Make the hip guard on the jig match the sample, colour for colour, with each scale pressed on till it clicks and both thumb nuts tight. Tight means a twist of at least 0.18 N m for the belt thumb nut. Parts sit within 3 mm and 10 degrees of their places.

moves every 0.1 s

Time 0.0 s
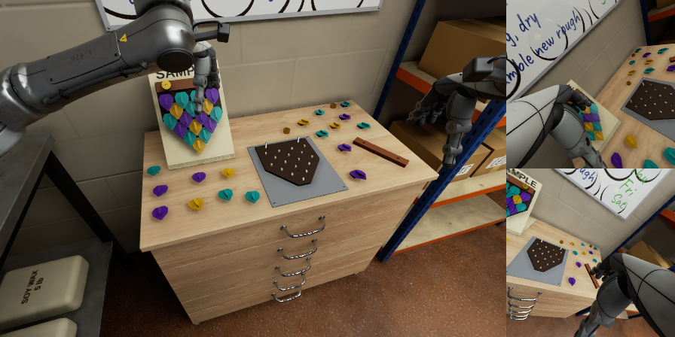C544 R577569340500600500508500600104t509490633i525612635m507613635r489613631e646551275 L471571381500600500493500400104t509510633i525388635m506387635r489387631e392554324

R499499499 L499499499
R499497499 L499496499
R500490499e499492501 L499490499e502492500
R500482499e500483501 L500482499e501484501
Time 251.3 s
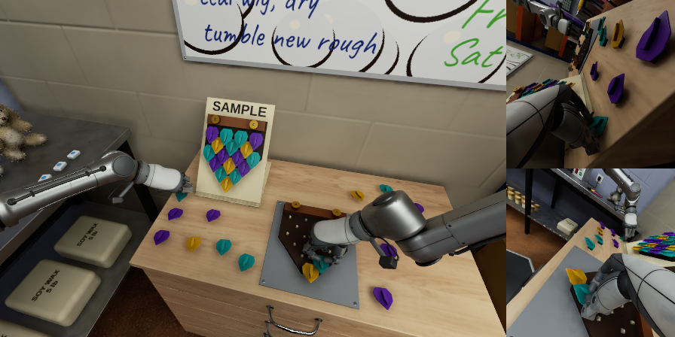C544 R542654324501600494404503529000t518540621i519559622m507549568r489547560e627544303 L439657383513587548401507514005t517465622i519434623m506453580r489457571e368589292

Rt503525489
Rt503525489
Rt503525489
Rt503525489 L501500501
Rt503525489
Rt503525489
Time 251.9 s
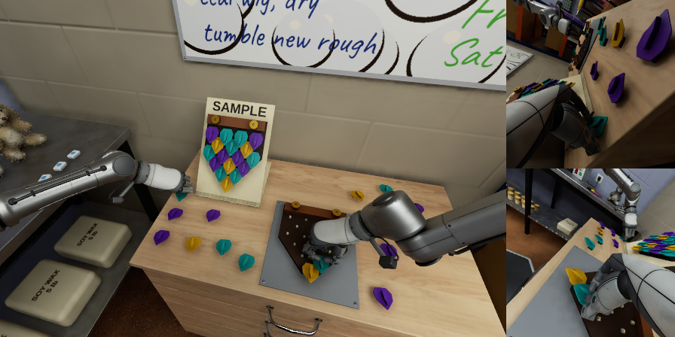C544 R542654325501600494404503529000t518540621i519559622m507549568r489547560e627544303 L439657383513587548401507514005t517465622i519434623m506453580r489457571e369589292

Rt503525489
Rt503525489 Lt500500501
Rt503525489 Lt500499501i500502501
Rt503525489 Lt500496500i500504500
Rt503525489 Lt501496500i501505500
Rt503525489 Lt501495500i501506500
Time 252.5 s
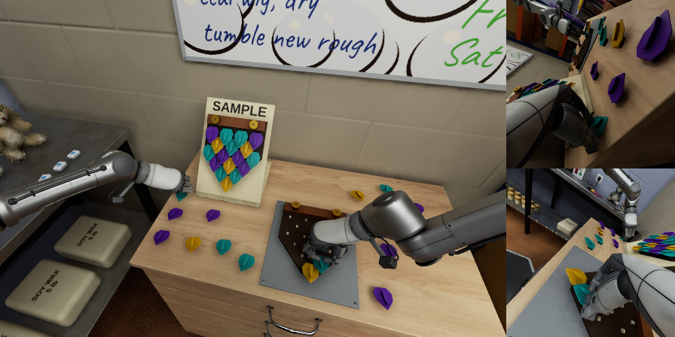C544 R542654325501600494404503529000t518540621i519559622m507549568r489547560e627544303 L439657383513587548401507514002t518462622i519436624m506453580r489457571e368589292

Rt503525489 Lt500501500
Rt503525489 Lt500501500i500505500
Rt503525489 Li500506500
Rt503525489 Lt501494498i501505497
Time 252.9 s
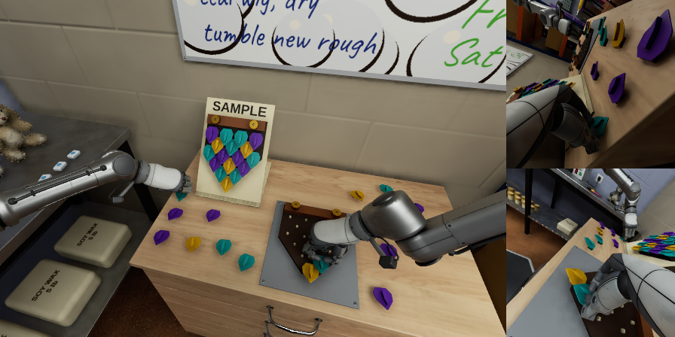C544 R542654325501600494404503529000t518540621i519559622m507549568r489547560e627544303 L440657383513587548401507514000t517463623i519441624m506453580r489457571e368589292

Rt503525489 Lt502484494i503513492m500500497r500500497
Rt503525489 Lt503475489i505519486
Rt503525489 Lt502476489i503521486m500500497r500500497
Rt503525489 L500499499t503477490m500500497r500500497
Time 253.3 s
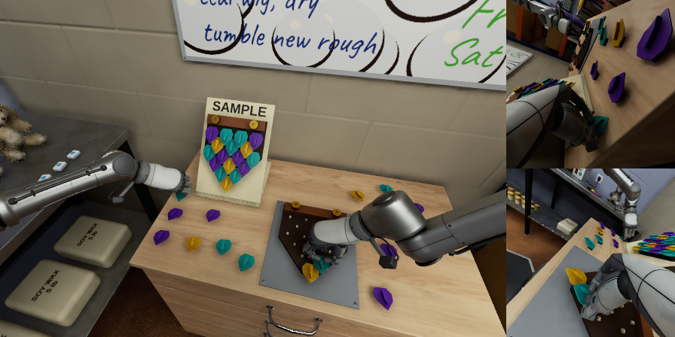C544 R542654324501600494404503529000t518540621i519559622m507549568r489547560e627544303 L439657383513587548401507514000t518460622i520442623m506453577r489457568e369589292

Rt503525489 L501497500t502479491i503519488m500500497r500500497
Rt503525489 L501495500t501484494i502514492m500500497r500500497
Rt503525489 L501494500t501489496i501509495m500500497r500499497
Rt503525489 Lt501490496m500500497r500499497
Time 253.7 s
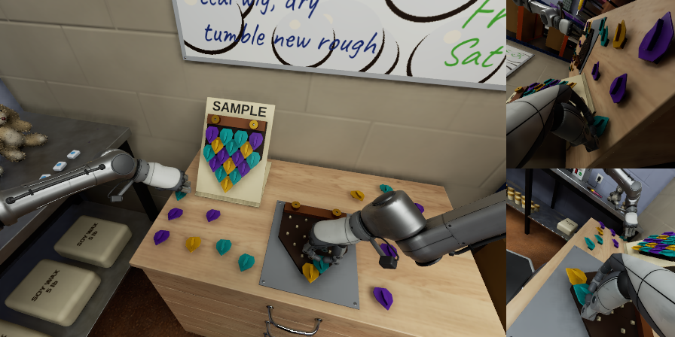C544 R542654324501600494404503529000t518540621i519559622m507549568r489547560e627544303 L439655383513587548401507514000t518460622i521442623m506453573r489456565e368589292

Rt503525489 L501498500t501490496m500500497r500499497
Rt503525489 Lt501489496m500500497r500499497
Rt503525489
Rt502518493i503485492 L501498499t501489496m500499497r500499499
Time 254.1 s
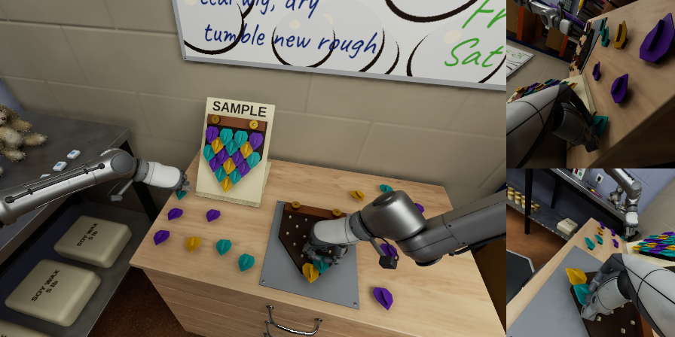C544 R542654324501600494404503529000t518540621i519559622m507549568r489547560e627544303 L439655383513587548401507514000t518460622i519442623m507453570r489455561e368588292

R503504501t501505498i501495498 L501493499
R503502501t500499500i500500501 L502485499
R503499501i500501500 L506474497499500500500
R503495501t500499500 L513468492497501501500e496481505
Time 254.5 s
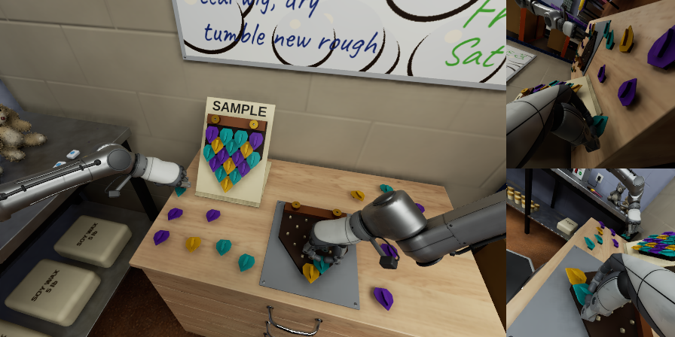C544 R542654324502600494404503529000t518539621i520560622m507549568r489547560e627543302 L440648382513587548401507514000t518460622i519442623m507452568r489454561e367585291

R502491500t500499500i500501500 L527476482495501502500e501486509
R503486498i500501499 L539487475494500502500t501489496r500499499e506495511
R508478494499499500500i499503500m500499504r500498503 L544494472493500502500t501489496
R517474488498498501500t500498501i499504501m500498507r500499505 L545497471493501502500t501487495i502512494
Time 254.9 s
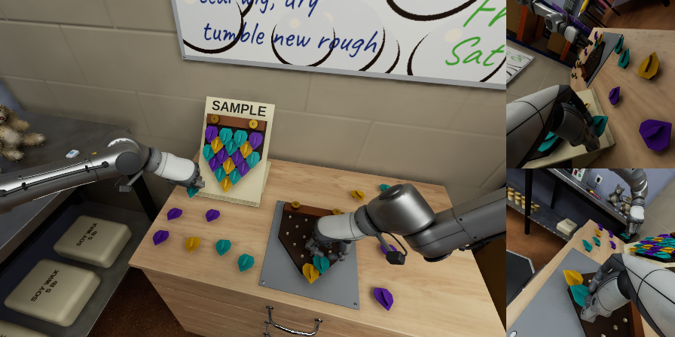C544 R544647323502600494404503528001t518538621i519562622m507549568r489547560e627536300 L455642373510591540401505514000t518460622i519442623m507452568r489453560e368581295

R530482481497497503500i499504502m500498508r500499506 L545499471493501502500t501489496i502509495
R540492474496496504500t500498501m500499507r500499506 L545499471492501503500t501489496
R545498472496495504500m500500505r500499505 L546498472492501503500t501489496
R545500473496495504500r500498504 L545499472493501502500t501488495i502511494
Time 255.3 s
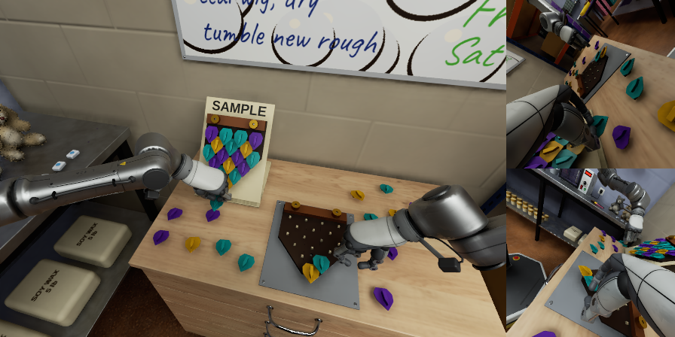C544 R560642314497599490403499523004t517536622i518566624m507547578r489545568e636529286 L475642361507596529401503515000t518460622i520442623m507452567r489453560e376586303

R541502474495495504500t500499500m500500502r500499503 L544499472493501502500t501489496i502509495
R535505477495496503500r500499502e517508473 L543500472492500502500t501489496
R526512483497497502500e512515483 L544499473493500502500t501489496i501509495
R515517490498498501500e507518494 L544500472493501503500
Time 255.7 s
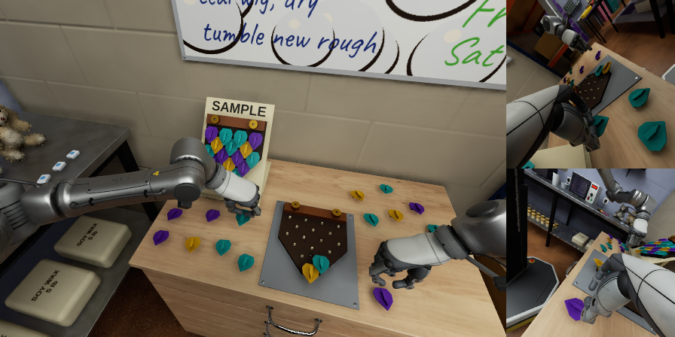C544 R575645305492599485402495517005t517535622i518566624m507547579r489544571e644531274 L495642349504598518401501515000t518460622i521442623m507452567r489453560e388592311

R506515495e503515501 L543499472493501503500
R501510498e501511503 L543499472492501502500
R499504499e501506501 L543499472492501502500
L542500472493500502500
